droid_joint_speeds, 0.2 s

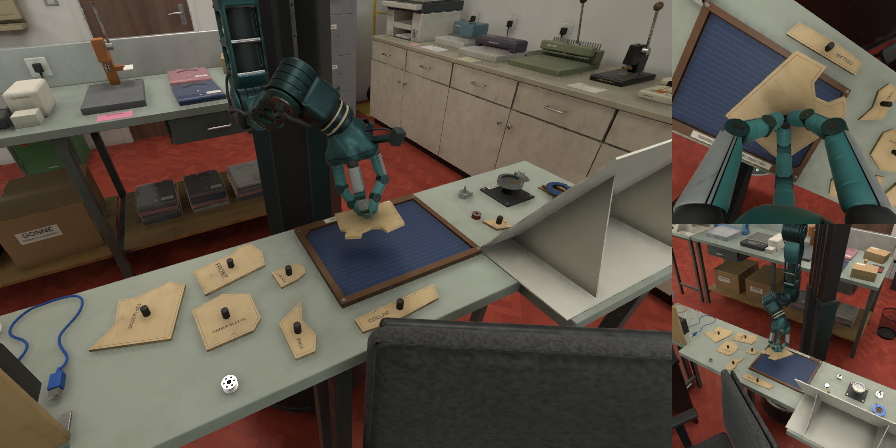R joints -48 -6 125 44 -93 100, 235 304 105, 17 31 -94, 70 -70 -10, 6, tips 0 -9 152, 12 7 152, -10 6 152. Torso joints 777. Base. Camera 750 432 463, -75 -28 -60, -33 94 -3

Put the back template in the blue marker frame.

[-0.88, 0.34, -0.37, -0.17, -0.22, 0.36, 1.00, 0.000, 0.000, 0.000, 0.000, 0.000, 0.000, 0.000, 0.000, 0.000, 0.000, 0.000, 0.000, 0.00]
